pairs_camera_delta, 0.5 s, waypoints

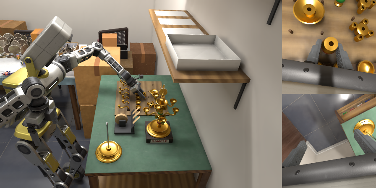R -370 148 824, -5 81 58, 21 -56 80, 110. L 21 12 1580, 63 68 38, -13 57 -81, 33. Base. Camera 966, 5 -81 -58

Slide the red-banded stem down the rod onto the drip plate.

L: position x=-8 y=-37 z=-58 rotation rx=-0.1 ry=+2.7 rz=+2.1 grip=-33 | base forward=+0 left=+0 turn_left=+0.0
